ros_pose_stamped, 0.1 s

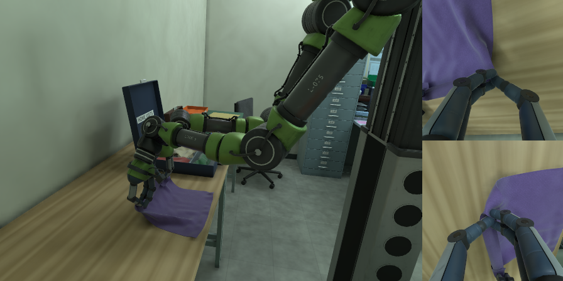R 609 -112 901, 1 0 -100, -100 5 -1, 0, tips 0 -6 144, 12 3 146, -12 3 146. L 608 76 901, 5 -10 -99, 38 92 -8, 0, tips 0 6 143, 12 -2 146, -12 -1 145. Base. Camera 291 768 1356, 14 -94 -31, -99 -16 5
right_pose: {position: {x: 0.6094, y: -0.1117, z: 0.9006}, orientation: {x: -0.689, y: 0.724, z: -0.003, w: 0.003}}
right_gripper: {position: 0.0000}
right_thumb: {thumb_x: 0.0000, thumb_y: -0.0056, thumb_z: 0.1443}
right_index: {index_x: 0.0115, index_y: 0.0034, index_z: 0.1461}
right_middle: {middle_x: -0.0115, middle_y: 0.0027, middle_z: 0.1464}
left_pose: {position: {x: 0.6078, y: 0.0756, z: 0.9009}, orientation: {x: 0.192, y: 0.980, z: -0.046, w: 0.036}}
left_gripper: {position: 0.0000}
left_thumb: {thumb_x: 0.0000, thumb_y: 0.0058, thumb_z: 0.1429}
left_index: {index_x: 0.0115, index_y: -0.0016, index_z: 0.1463}
left_middle: {middle_x: -0.0115, middle_y: -0.0008, middle_z: 0.1450}
base: {forward: 0.0000, left: 0.0000, turn_left: 0.000}

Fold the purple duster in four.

right_pose: {position: {x: 0.6370, y: -0.1098, z: 0.9007}, orientation: {x: -0.689, y: 0.725, z: -0.002, w: -0.003}}
right_thumb: {thumb_x: 0.0000, thumb_y: 0.0226, thumb_z: 0.1259}
right_index: {index_x: 0.0115, index_y: -0.0196, index_z: 0.1326}
right_middle: {middle_x: -0.0115, middle_y: -0.0209, middle_z: 0.1324}
left_pose: {position: {x: 0.6357, y: 0.0785, z: 0.9010}, orientation: {x: 0.192, y: 0.980, z: -0.046, w: 0.035}}
left_thumb: {thumb_x: 0.0000, thumb_y: -0.0191, thumb_z: 0.1269}
left_index: {index_x: 0.0115, index_y: 0.0223, index_z: 0.1315}
left_middle: {middle_x: -0.0115, middle_y: 0.0187, middle_z: 0.1333}
base: {forward: 0.0000, left: -0.0002, turn_left: 0.000}
